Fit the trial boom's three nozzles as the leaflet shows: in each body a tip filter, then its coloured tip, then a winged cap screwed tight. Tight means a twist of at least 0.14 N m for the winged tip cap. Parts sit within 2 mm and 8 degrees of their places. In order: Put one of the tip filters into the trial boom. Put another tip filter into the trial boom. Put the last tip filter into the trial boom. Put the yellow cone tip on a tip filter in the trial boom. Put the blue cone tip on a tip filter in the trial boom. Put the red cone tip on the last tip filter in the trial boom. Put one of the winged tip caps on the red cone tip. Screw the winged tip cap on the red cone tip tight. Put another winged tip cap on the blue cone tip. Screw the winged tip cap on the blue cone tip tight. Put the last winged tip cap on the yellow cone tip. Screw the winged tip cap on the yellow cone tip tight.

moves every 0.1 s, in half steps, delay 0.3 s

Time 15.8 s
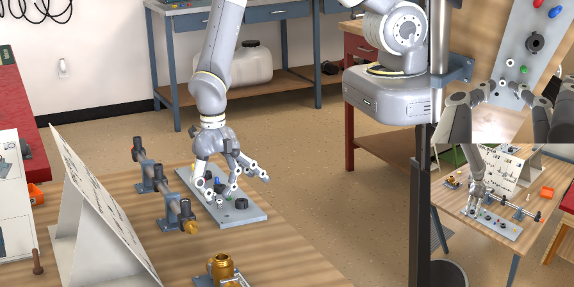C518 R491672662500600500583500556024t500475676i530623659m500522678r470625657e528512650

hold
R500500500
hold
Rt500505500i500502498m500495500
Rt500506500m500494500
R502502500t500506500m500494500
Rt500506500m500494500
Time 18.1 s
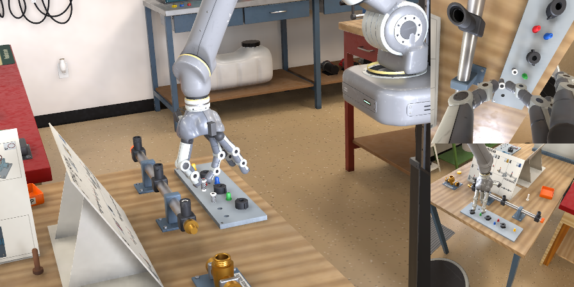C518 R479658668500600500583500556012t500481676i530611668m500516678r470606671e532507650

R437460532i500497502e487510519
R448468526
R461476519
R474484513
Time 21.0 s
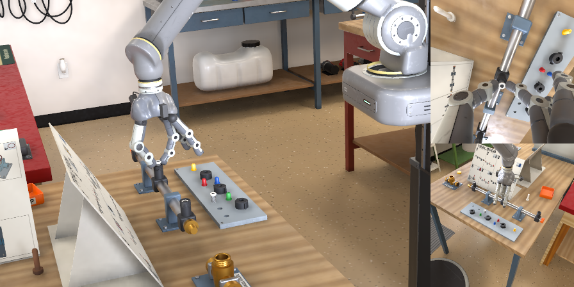C518 R454652681500600500583500556014t500480676i530607671m500517679r470606671e523517655

Rt500499500i500510493r500510493
Ri500513490r500514490
Ri500512491r500514490
Ri500509492m500500499r500510492
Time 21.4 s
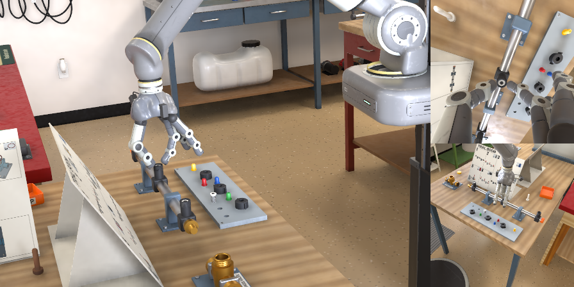C518 R454652681500600500583500556022t500476676i530608670m500521679r470607671e523517655

R500492500i500506495r500506495
R502484500
R512478498r500505496
R525478493500498500500i500501499
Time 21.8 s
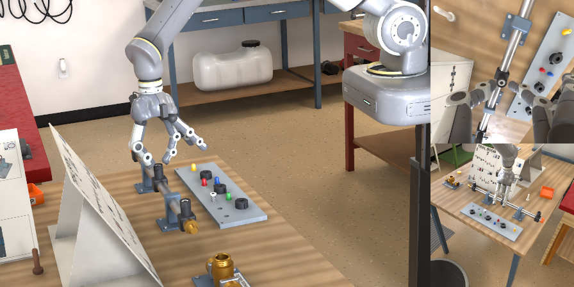C518 R454652681500600500583500556023t500476676i530621660m500522678r470622660e523516655

R548496487500494500500r500503497
R570520483500492500500
R584538480500490500500
R586546482502490500500
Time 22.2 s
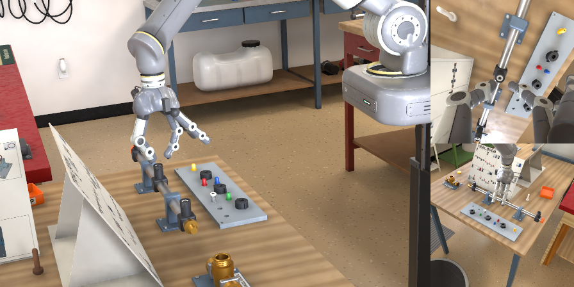C518 R458647680499600500582501557023t500476676i530624657m500522678r470625657e528511655

R580548481500490500500
R570548483500488498500
R553544488500490498500
R537538491500492500500
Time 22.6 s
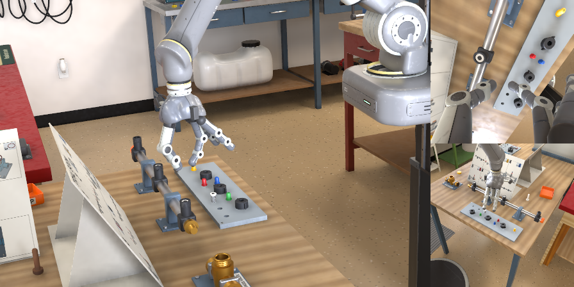C518 R476656676499600500577500563023t500476676i530624657m500522678r470625657e531507655

R523528494
R512518498500496500500
R504508499e496504509
Re499502506
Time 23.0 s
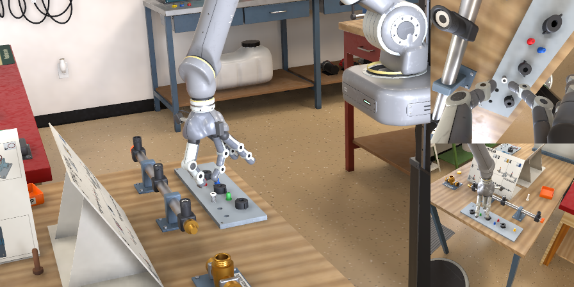C518 R487665674499600500573500569023t500476676i530624657m500522678r470625657e529509656

R500500500
hold
hold
R500510500
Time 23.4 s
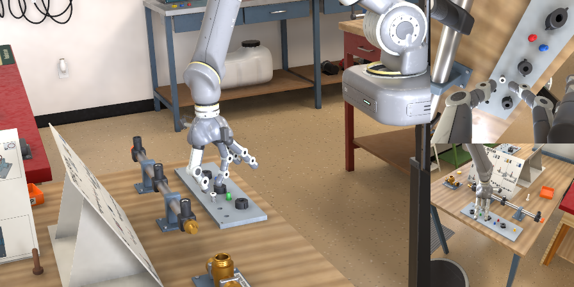C518 R488667673499600500572500570023t500476676i530624657m500522678r470625657e529509657

R500520500
R500524500500500498500
R500522502
R500516502
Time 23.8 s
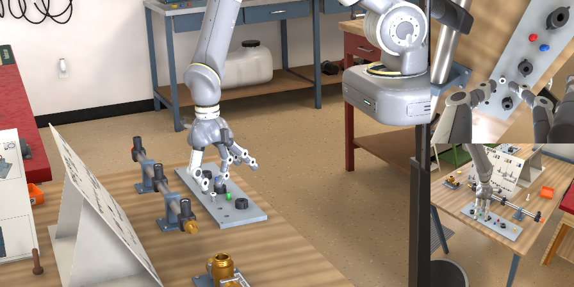C518 R488669673499600500572500570023t500476676i530624657m500522678r470625657e527511658

R500510500
hold
hold
hold
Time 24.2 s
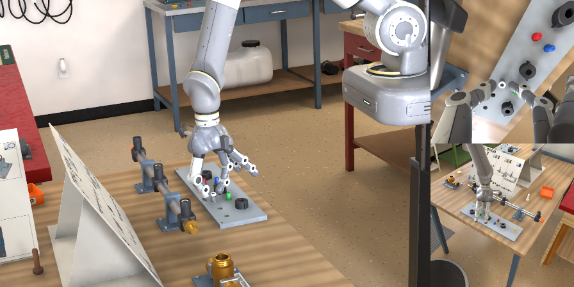C518 R488673674500600500572500570023t500476676i530624657m500522678r470625657e525514658

Rt500505500m500496500
hold
Rt500505500m500496500
Rt500505500m500496500
Rt500505500m500496500
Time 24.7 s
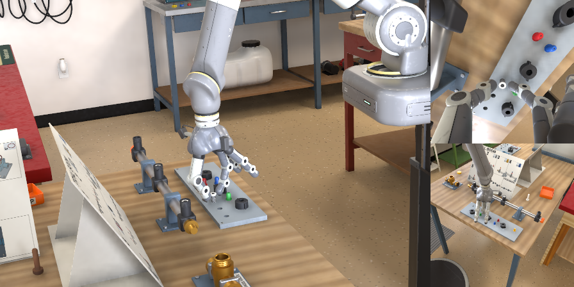C518 R488673673500600500572500570018t500479676i530624657m500520678r470625657e525514658

Rt500501500m500499500
Rt500503498i500497503m500495498r500497503
Rt500503498i500493506m500494497r500493506
Rt500505498i500493506m500493497
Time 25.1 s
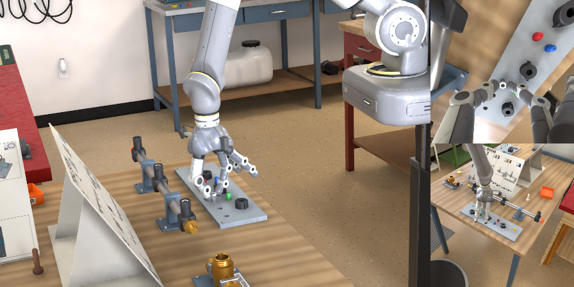C518 R488673673500600500572500570013t500482676i530624657m500518678r470625657e525514658

R500494500i500492506r500492506
R498484502i500492506r500492506
R492474512i500492506m500494499r500492506
R484468523i500492505r500492505
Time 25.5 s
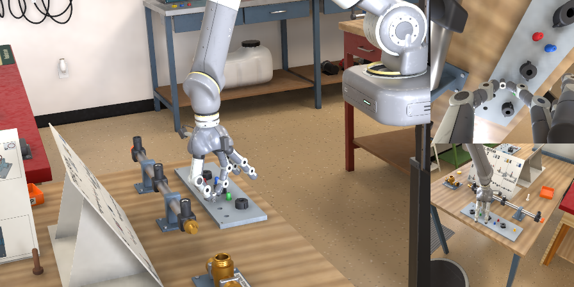C518 R488673673500600500572500570012t500482676i530618663m500517677r470618663e525513658

R467464543
R454466559i500496502m500493498r500496502
R446468571i500498502r500497502
R443468576e491508538
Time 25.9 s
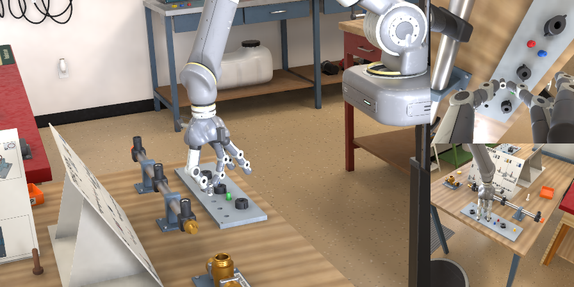C518 R483666679500600500572500570012t500483676i530608669m500518678r470608669e528510660

R441468578
R440468580
R439470578i500501499
R439470578
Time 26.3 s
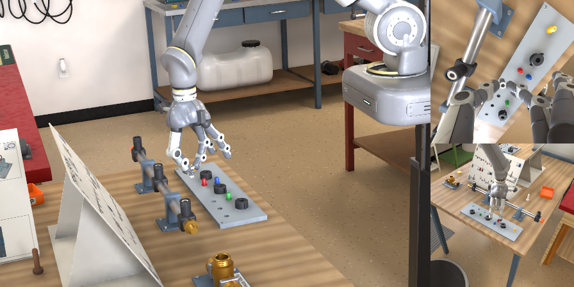C518 R471659695500600500572500570012t500483676i530606671m500518678r470606671e526512667

R438472581
R438472581i500499500m500493497
R439474578
R439474578
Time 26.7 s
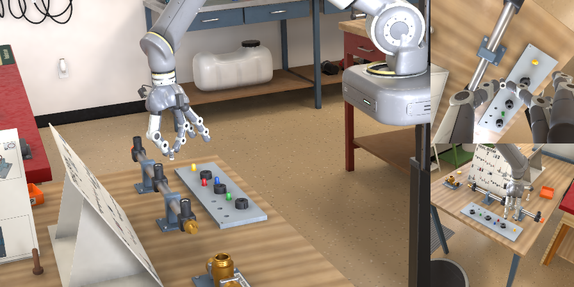C518 R457652712501600500572500570012t500483676i530607670m500518678r470605671e521519675

R444476573
R449478566
R457482555
R467486543
